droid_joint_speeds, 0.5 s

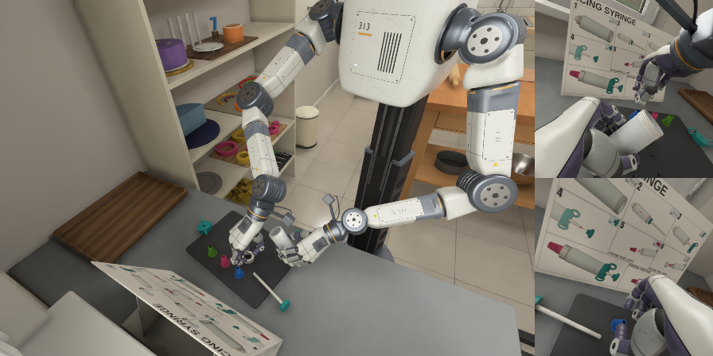R joints 55 11 -90 66 21 -56 83, 619 -5 115, 1 5 -100, 100 -7 0, 11, tips 17 28 106, 18 65 108, 6 43 74, -10 40 66, -21 39 60. L joints 9 25 -52 85 -35 -15 133, 503 20 100, 26 -80 -54, -95 -31 -1, 36, tips 16 -21 124, 20 -72 126, 4 -72 125, -12 -72 121, -28 -69 110. Torso joints 898. Camera 840 399 787, -47 -61 -64, -76 65 -6

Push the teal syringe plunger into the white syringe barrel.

[-0.11, -0.23, -0.01, -0.34, -0.12, -0.04, 0.13, 0.89, -0.001, -0.001, 0.002, -0.002, 0.009, 0.003, 0.001, 0.000, 0.003, 0.000, 0.000, 0.003, 0.000, -0.002, 0.003, -0.70, -0.80, 1.40, -0.29, -0.21, 1.43, -0.44, 0.78, -0.003, 0.002, 0.000, 0.000, 0.000, 0.000, 0.000, 0.000, 0.000, 0.000, 0.000, 0.000, 0.000, 0.000, 0.000, 0.000]
